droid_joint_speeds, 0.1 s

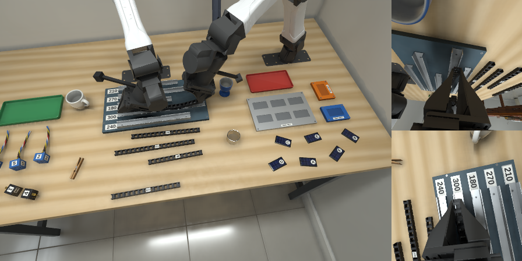R joints 12 -7 136 57 120 -76, 262 -383 60, 0 -52 -86, -100 0 0, 14. L joints 61 26 87 43 78 -27, 264 -102 62, 2 -45 -89, 100 -1 2, 14. Camera 708 -176 664, -47 5 -88, 14 99 -1

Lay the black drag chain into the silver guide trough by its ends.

[0.00, 0.03, 0.16, -0.21, 0.02, -0.03, 0.94, 0.04, 0.00, 0.21, -0.21, 0.04, 0.06, 0.95]
